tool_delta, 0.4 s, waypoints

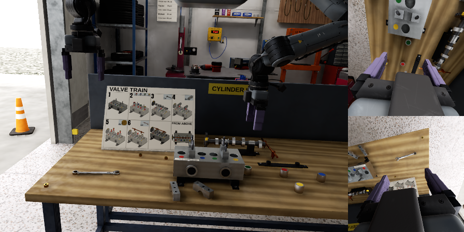R -278 126 838, 0 100 0, -100 0 4, 94. L 303 283 915, -1 100 -1, 3 1 100, 94. Base. Camera 495, 1 28 96, 100 -4 0

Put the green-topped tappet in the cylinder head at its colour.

R500500500 L497505500498499501500 B500500500
